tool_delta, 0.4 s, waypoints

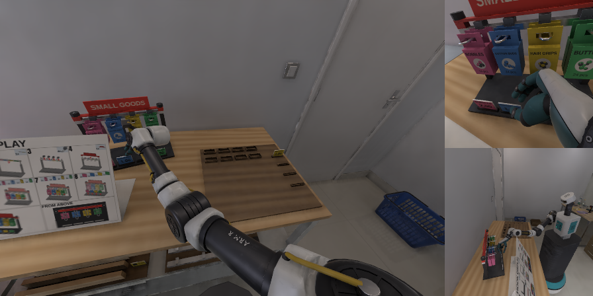R -391 447 507, -66 72 -22, -32 -1 95, 15, tips 15 32 124, 24 62 125, 6 62 125, -10 41 64, -22 40 58. Base. Head -31 33. Camera 539, 4 62 78, 100 -6 0

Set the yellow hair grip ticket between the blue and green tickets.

R416472386502496499501t500500500i500501500m500500500r500499501l501499502
